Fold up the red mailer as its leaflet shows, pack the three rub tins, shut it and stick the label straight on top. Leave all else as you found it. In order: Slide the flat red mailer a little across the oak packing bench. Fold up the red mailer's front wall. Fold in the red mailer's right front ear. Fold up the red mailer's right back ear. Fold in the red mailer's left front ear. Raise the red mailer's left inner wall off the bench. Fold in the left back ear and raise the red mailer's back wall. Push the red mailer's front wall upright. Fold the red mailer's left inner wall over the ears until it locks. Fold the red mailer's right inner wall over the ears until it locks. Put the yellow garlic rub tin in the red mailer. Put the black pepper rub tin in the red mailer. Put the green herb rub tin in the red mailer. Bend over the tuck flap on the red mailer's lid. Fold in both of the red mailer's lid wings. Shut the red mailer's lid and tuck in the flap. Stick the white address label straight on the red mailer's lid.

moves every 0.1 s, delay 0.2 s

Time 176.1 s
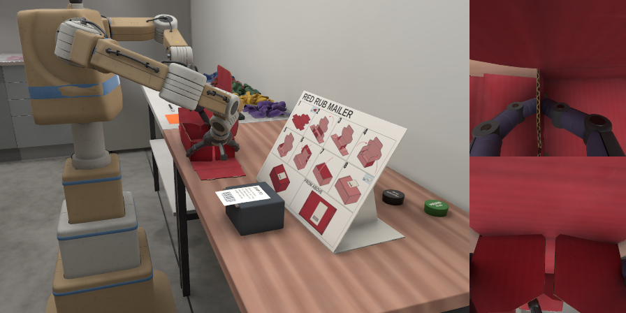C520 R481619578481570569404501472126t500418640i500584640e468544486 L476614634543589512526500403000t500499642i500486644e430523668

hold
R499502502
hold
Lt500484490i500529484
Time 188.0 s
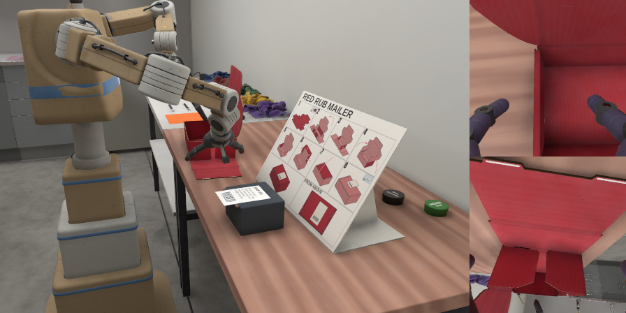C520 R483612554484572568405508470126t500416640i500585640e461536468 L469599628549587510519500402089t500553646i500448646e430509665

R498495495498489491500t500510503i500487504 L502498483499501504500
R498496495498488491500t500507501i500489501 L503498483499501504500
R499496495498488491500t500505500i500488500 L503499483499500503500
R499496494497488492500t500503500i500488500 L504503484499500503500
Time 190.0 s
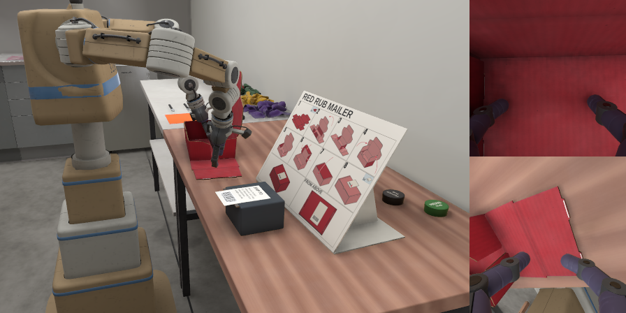C520 R487610541491590542481540410032t500473646i500522646e464523471 L478621614534594507519500402090t500553646i500447646e434526651

R505503499498489491500t500511498i500490497 Lt500501500
R504502499497489492500t500499502i500510503
R504502499497489491500 Li500501502
R504502498498489491500 Lt500501501
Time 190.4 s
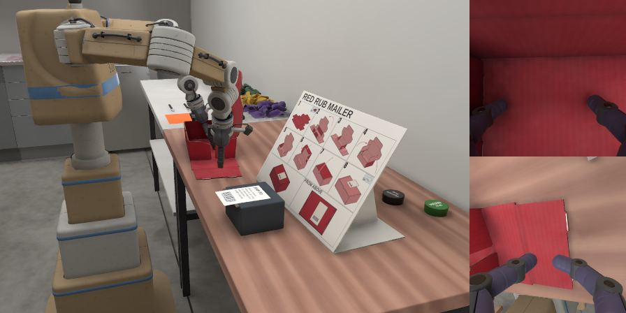C520 R489612540496593538503538407014t500482644i500513644e465523472 L478621614534594507519500402090t500553645i500447645e434526651

R504502498498489491500 L498510501i500501503
R502501499499493494500
R500499501500497498500
R500499501
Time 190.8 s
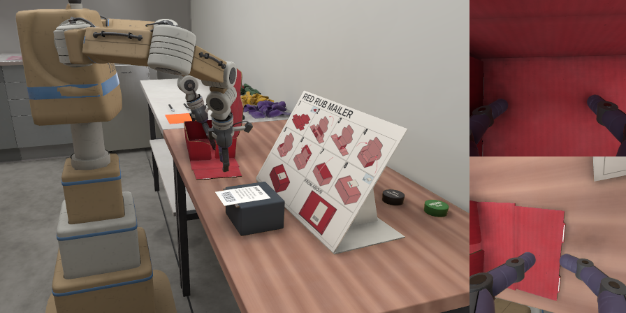C520 R491613539502594535520534408027t500478646i500521646e465523472 L478621614534594507519500402090t500553646i500446646e434526650

hold
R499499501
R498505501
R498513500500501500500 Lt500502501
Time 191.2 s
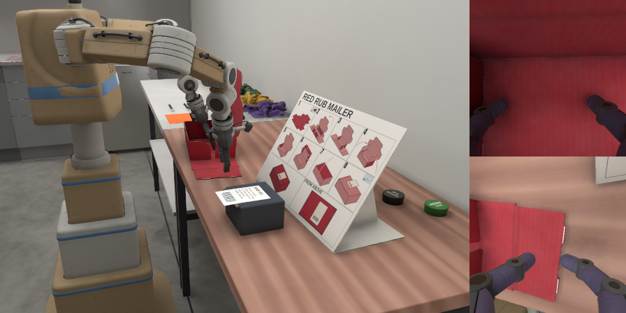C520 R491614539501594535521534408027t500478646i500522646e465523473 L478621614534594507519501402090t500553646i500446646e434526650

R498515500
R497512501500501500500
R497506505
R497501510 Lt500503500
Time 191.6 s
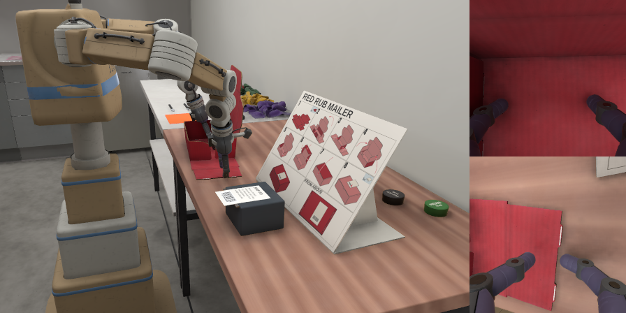C520 R490620539502593535520534408027t500478646i500522646e465526473 L478621614534594507519500402090t500553646i500447647e434526650

R497499511e505498509
R498499508 Li500502502
R498498506
R499497505500500500500 Lt500503500
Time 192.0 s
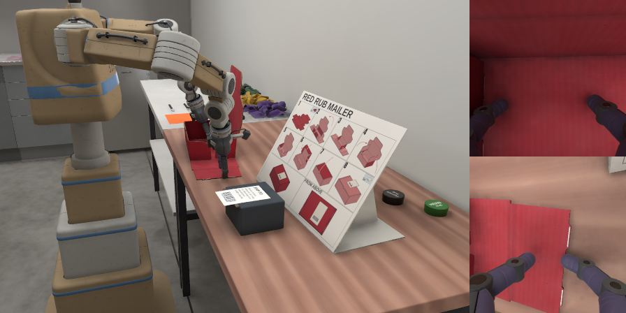C520 R490620542502594535520534408030t500478646i500524646e467526476 L478621614534594507519501402090t500553646i500447647e434526650

R499494505498501500500
R498490506495501499500i500495500
R498487507490501498500i500494499
R498486509486501497500i500492499 Lt500503500i500501501
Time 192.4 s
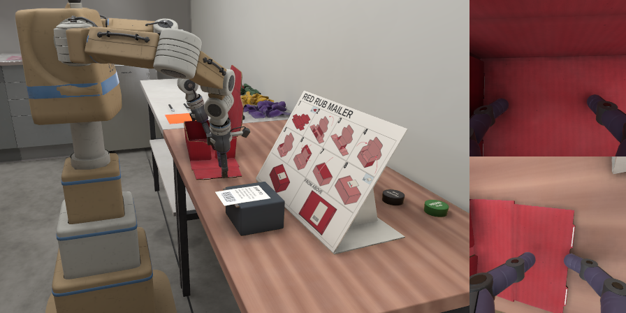C520 R490618543503595531519530407033t500478646i500527648e468524478 L478621614534594507519501402090t500553646i500447647e434526650

R498486512484501497500i500491498
R497485514482501497500i500489498
R497485516481501496500i500487497
R496487518482502496500i500486496
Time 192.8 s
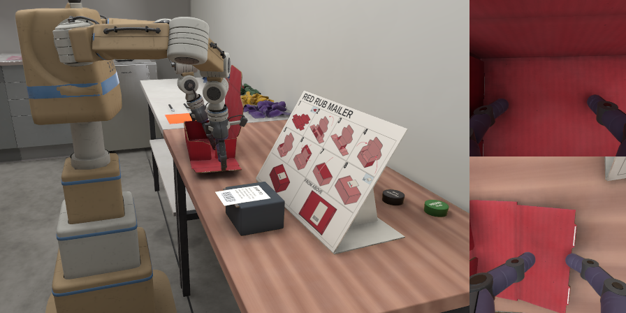C520 R489613546507599508518507402035t500478646i500529648e473517495 L478621614534594507519501402090t500553646i500447646e434526650

R496489519483502497500i500484496e499488560
R497493516487501498500i500483495e494486553
R499497504498500499500i500482495 Lt500503500
R501501490511499502500i500481494 Lt500503500
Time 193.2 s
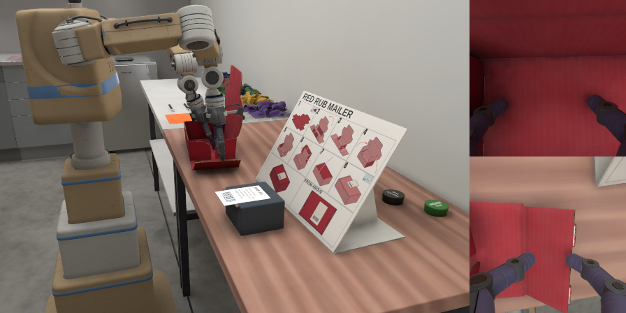C520 R488608551511598484516482403034t500478646i500529648e473512519 L478621614534594507519501402090t500554646i500447646e434526650

R503504480518498503500i500481494e502508435
R503505477519498503500i500483494e496512428
R503507477520499503500i500488496
R503511477520499504500i500498500 Li500501502
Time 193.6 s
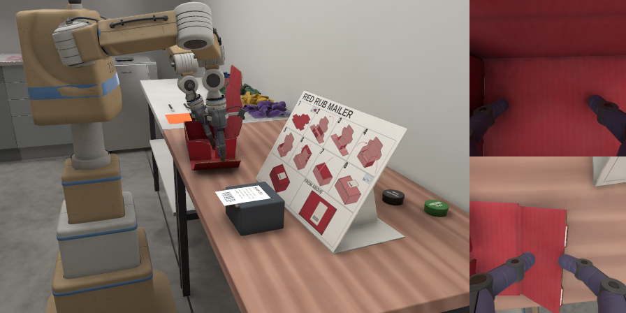C520 R489610545508600504518502402020t500478646i500514644e473514497 L478621614534594507519501402090t500553646i500447646e434527650

R503516480519498504500i500509504
R502518486518498503500i500512504
R501512492512499501500 Lt500503501
Ri500505501
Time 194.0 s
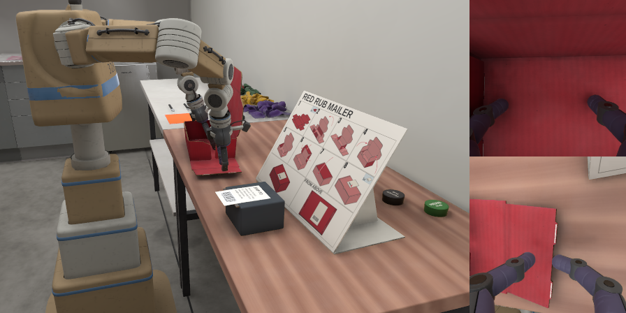C520 R491617537502595531519530407023t500478646i500517645e466522474 L478621614534594507519501402090t500553646i500447646e434527650

hold
hold
R492503501507500502500
R486506502514499503500
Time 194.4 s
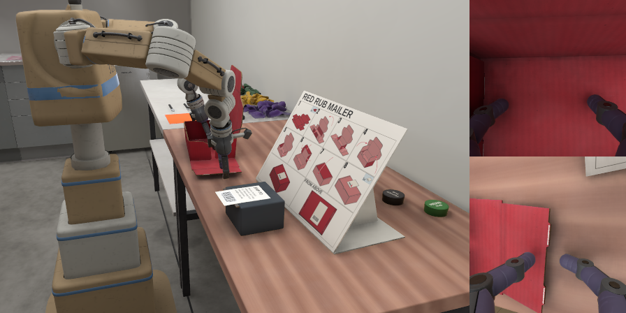C520 R491618536503594535520534408027t500478646i500521646e465524472 L478621614534594507519500402090t500553646i500447647e434527650

R488503506513499502500
R494498511509499501500
R497490512509499502500 Lt500504500
R498482510512499502500
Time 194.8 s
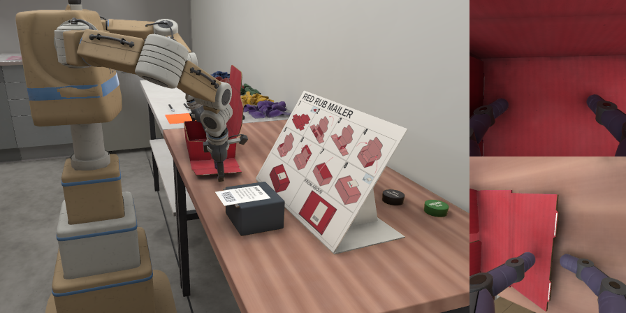C520 R486619539499586550520550415027t500478646i500522646e461528466 L478621614534594507519500402090t500553647i500447647e434527651

R498481509513499502500
R497481511513499502500
R496476516508499502500 Lt500504499
R496470521
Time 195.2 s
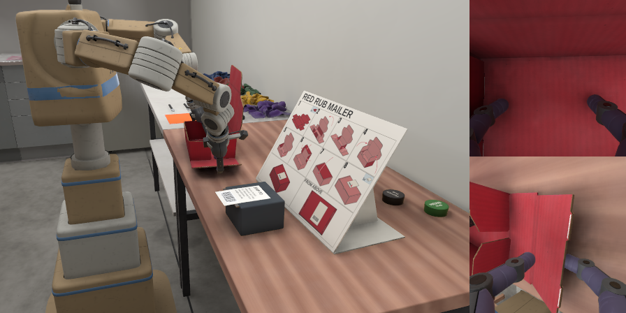C520 R486612544496576565519565426028t500478646i500523647e457529462 L478621614534594507519500402090t500553646i500447647e434527651

R495466525e505486506
R494464528i500498500e507483509 Lt500504500
R494468532499500500500
R493472536497500500500i500497500
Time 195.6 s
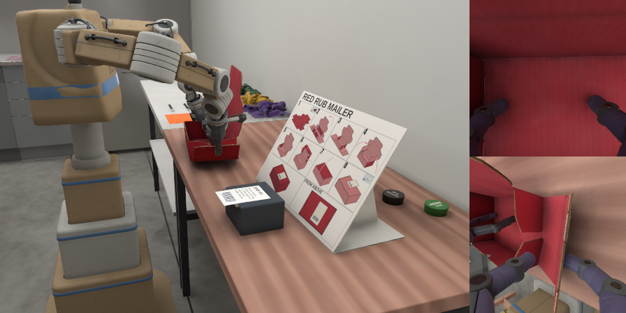C520 R484598554495574567519566428030t500478646i500524647e459523464 L478621614534594508519501402090t500554645i500447647e434526650

R492477541495500499500i500496500
R491483543495501499500
R491489545496501499500i500497499
R492495538497500499500 Lt500503501
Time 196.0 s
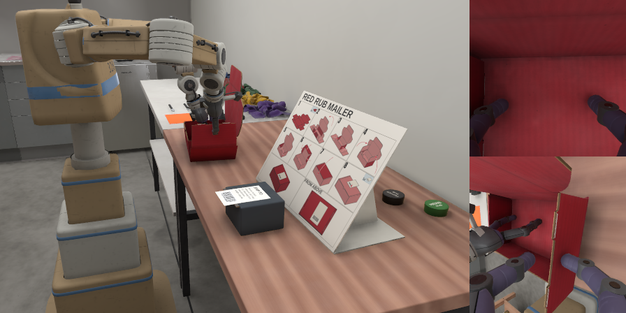C520 R481588570496578562519562423028t500478646i500522647e467517477 L478621614534594508519501402090t500554646i500447647e434526650

R498499506499500500500 Li500500501
R505502471503500500500
R507508454505500500500e480509456
R507514454505499501500e479512460
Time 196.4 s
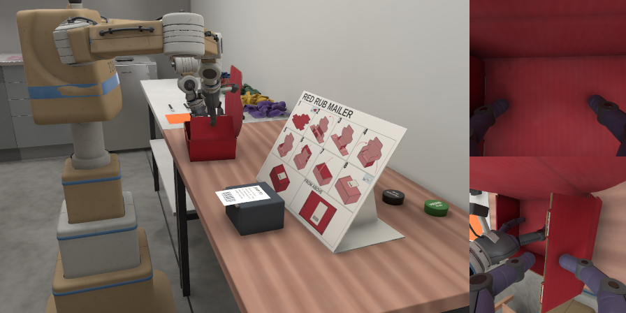C520 R481588573497579561519561423026t500478646i500520646e468517479 L478621614534594507519501402090t500554646i500448646e434526650

R507521460505499501500i500501500e480514468
R507523462504500501500
R508505461503500498500
R509486459502500496500i500501500
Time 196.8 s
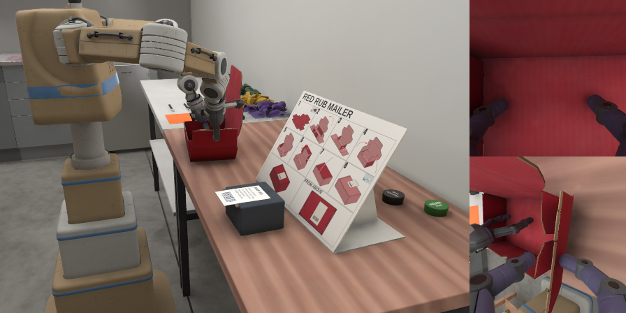C520 R484596555495574567519566427027t500478646i500521646e460522464 L478621614534594507519500402090t500553646i500447646e434526651

R509488458502500496500
R507501461503499497500 Li500500502
R505516472504499497500
R503524484 Lt500504500
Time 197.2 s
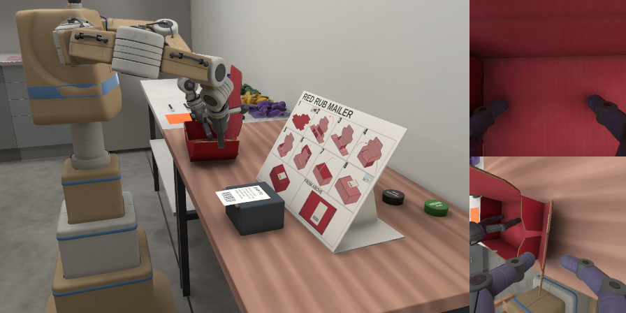C520 R487594537499572570523568430028t500478646i500522646e449523453 L478621614534594507519500402090t500553646i500447646e434526651

R501517494501500499500
hold
R499500501
R499499501
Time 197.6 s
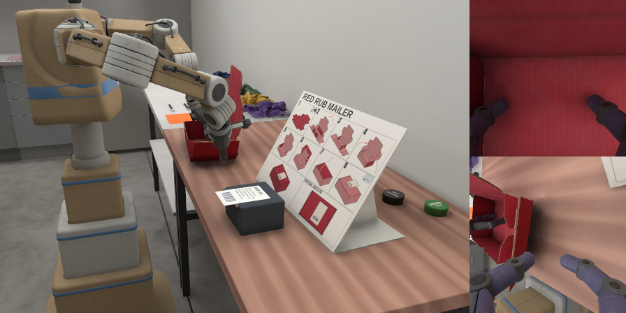C520 R489601533500570572524570433028t500478646i500522646e448525452 L478621614534594507519501402090t500553646i500447647e434526650

R500502502500500499500
R501517506501500496500
R502530512501500493500
R501520524501500492500
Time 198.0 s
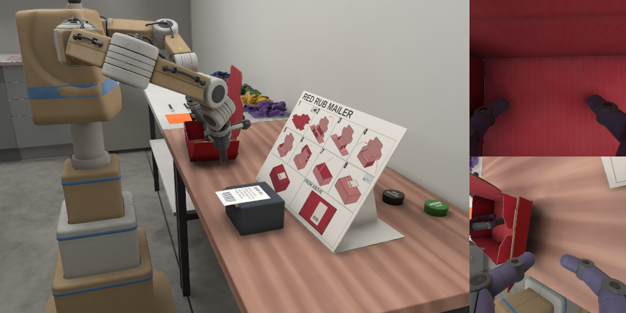C520 R489604534501569572526570433028t500478646i500522646e448527453 L478621614534594507519501402090t500554646i500447647e434526650

R499502534501501492500e510504510 Li500500501
R498489540501501492500e511500511
R497483542502500493500e513498513
R496483541502500494500
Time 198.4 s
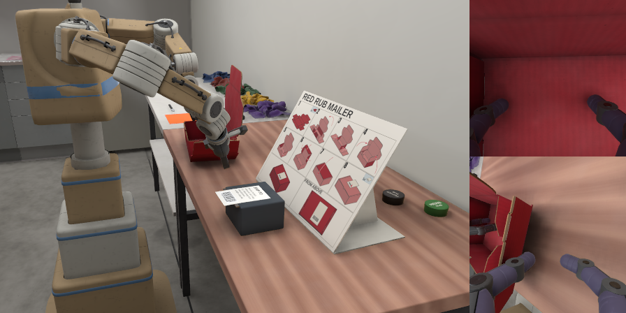C520 R489607547509567573534567434028t500478646i500522646e453530458 L478621614534594507519501402090t500554646i500447647e434526650

R496485541503500495500
R496490541504499496500 Lt500504499
R495495540504498496500
R490500531503499496500t500499500
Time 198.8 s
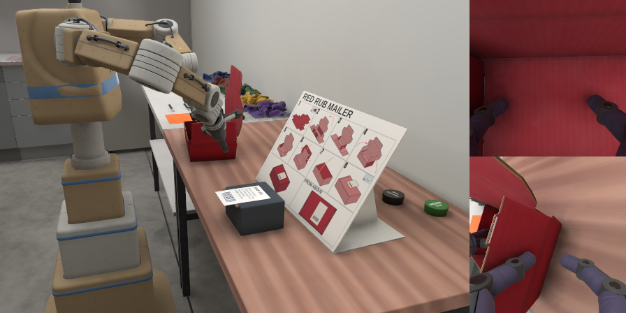C520 R488602564514563576539567437027t500478646i500522646e460530465 L478621614534594507519501402090t500554646i500447646e434526650

R487504520501501495500
R490505514496503494500 L498510501t500503501
R494506513491504494500t500497501
R497505510488506495500t500496502 Li500500502
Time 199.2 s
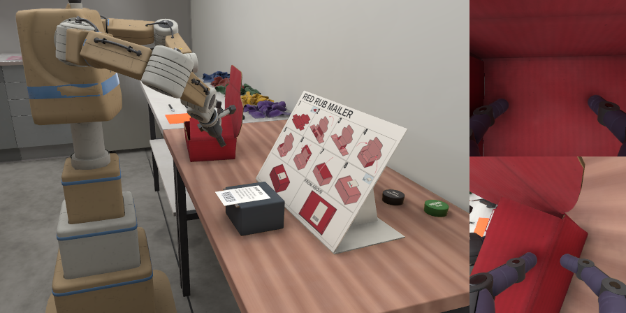C520 R485603574519562576543564437025t500480645i500522646e463534471 L478621614534594508519501402090t500554645i500447646e434526650

R499504507487507495500t500495502
R500503505486507495500
R500503504486508495500e515486537
R502504504486508495500e515484542
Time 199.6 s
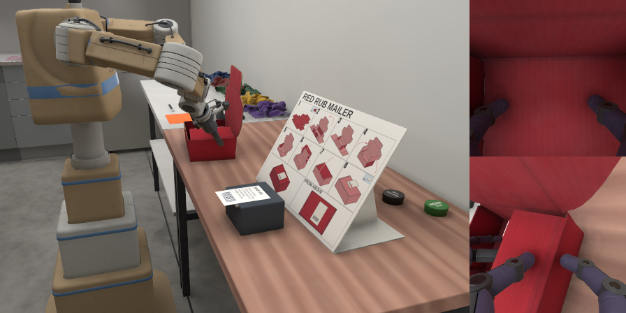C520 R485605577530572562541549423029t500476646i500522646e469531482 L478621614534594507519501402090t500554646i500447647e434526650

R502505503486508495500
R503505503485509494500t500501500
R503505503485510493500t500502500 Li500499501
R503508503485510493500
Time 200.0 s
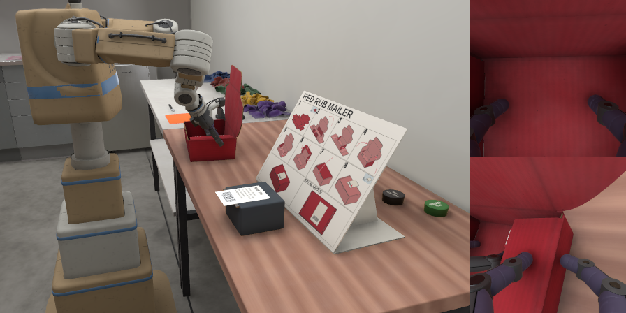C520 R486607578542580543534530411031t500474647i500522646e474525501 L478621614534594507519501402090t500554646i500447647e434526650

R504512503484511493500t500503499
R503518502484511494500e489503566
R502522500486510496500e485504556
R504523498491507498500t500503500e489507534 Li500498501
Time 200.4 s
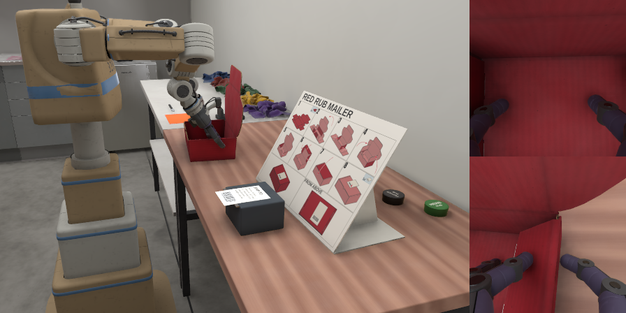C520 R487611579554582520523508403029t500476646i500522646e472524528 L478621614534594507519501402090t500554646i500448646e434526650

R505520497496503499500e495513511
R504512497e500510500 Lt500502500
R502505497e500504499 Li500497502
Rt500504499 Lt500501501
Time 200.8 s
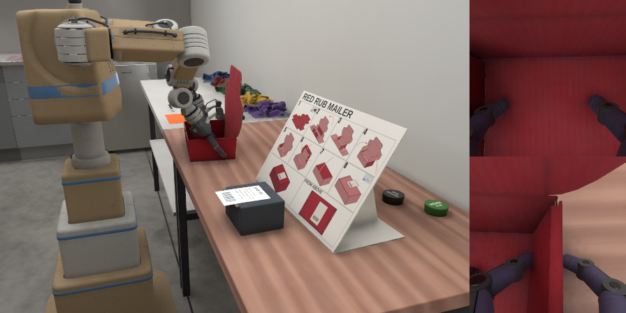C520 R489619579557582510517500401030t500476647i500522646e469528536 L478621615534594507519501402090t500554646i500448646e434526650

hold
Rt500503499i500496500 Lt500501500
Rt500502499 Li500497501
Rt500501500i500496501
Rt500501500i500496500
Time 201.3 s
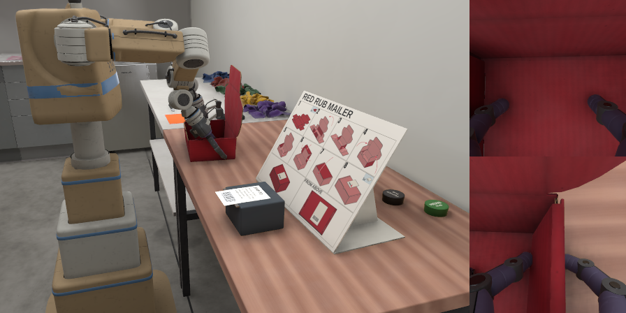C520 R489620579557582510517500401028t500475646i500520646e469528536 L478621614534594507519501402090t500554646i500448647e434526650

Rt500501500i500495500 Li500497501
Ri500495500
Ri500495500 Li500497501
Rt500508498i500492497
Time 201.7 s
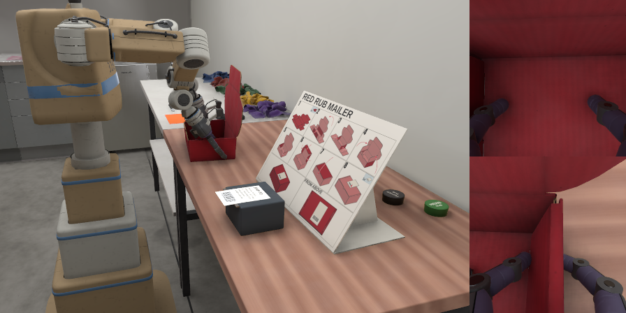C520 R489620579557582510517500401025t500473647i500515647e469528536 L478621614534594508519501402090t500554646i500447647e434526650

Rt500519494i500478489
Rt500529488i500466479
Rt500530487i500464477
Rt500528487i500464477
Rt500522490i500465478
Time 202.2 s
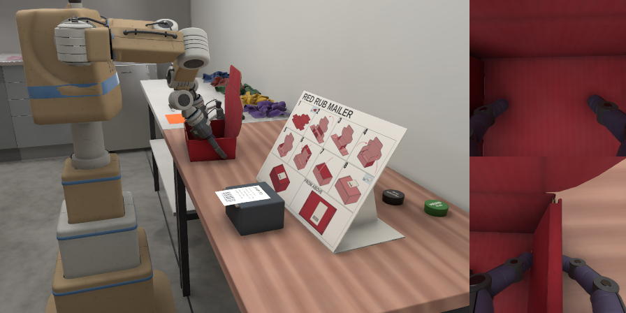C520 R490620578557582510517500401011t500482644i500510645e470528536 L478621614534594508519501402090t500553646i500447647e434526650

Rt500516493i500467479
hold
R498498502i500467478 Lt500503501
Rt500517492
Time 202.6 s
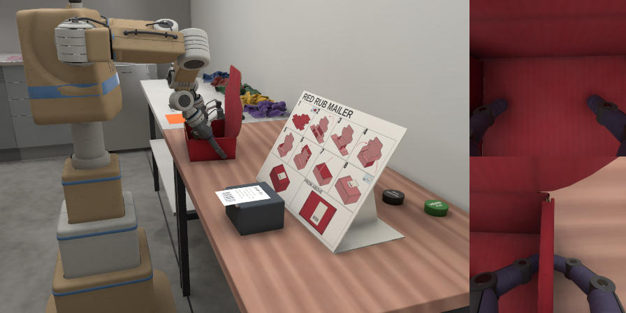C520 R490620577557582509517499401003t500488643i500507644e470528536 L478621614534594507519501402090t500553646i500446647e434526650

Li500498501
R498498503
Li500498501
hold
R498498503501499499500t500515493i500471482 Lt500504500
R498498502501499495500t500509496i500478488
